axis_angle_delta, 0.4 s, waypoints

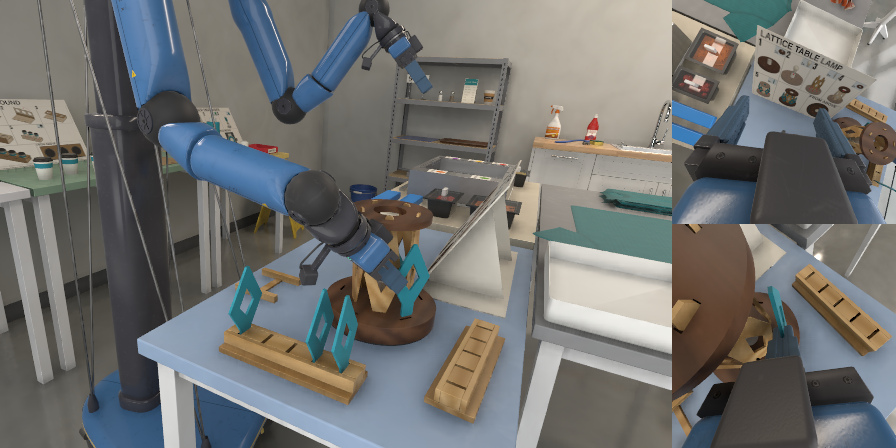R 573 -267 114, 56 45 -69, 63 -78 0, 3. L 581 200 436, 65 -2 -76, -3 -100 0, 94. Camera 580 -894 409, -17 94 -31, 98 20 7

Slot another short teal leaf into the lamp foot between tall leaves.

right position: 0.0 0.0 -0.9; gripper: 0.0
left position: 0.0 0.0 0.0
